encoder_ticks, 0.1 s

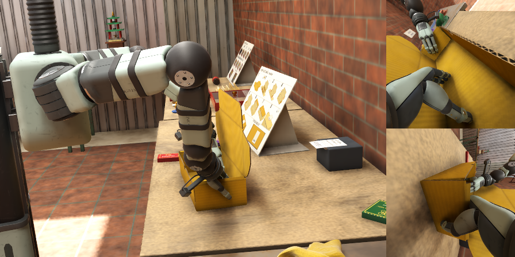R joints 109 36 19 119 -20 22 -133, 462 -135 36, 56 -6 -82, 12 99 1, 17, tips 14 28 103, 18 59 105, 3 57 105, -11 54 102. L joints 94 30 50 85 16 -25 -115, 489 83 12, 3 -4 -100, 3 100 -3, 81, tips 13 12 102, 18 -89 104, 3 -89 105, -10 -90 102. Torso joints 742. Base. Camera 56 -1273 537, 26 93 -25, 95 -29 -7
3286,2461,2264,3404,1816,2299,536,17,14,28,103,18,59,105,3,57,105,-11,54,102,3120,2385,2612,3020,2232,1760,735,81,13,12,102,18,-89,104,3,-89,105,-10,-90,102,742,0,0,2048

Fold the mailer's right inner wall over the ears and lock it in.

3290,2460,2264,3401,1819,2294,542,0,14,45,96,17,43,100,4,48,102,-10,51,101,3095,2381,2606,2996,2222,1748,723,73,11,4,103,18,-89,104,4,-85,107,-10,-90,102,741,0,0,2048
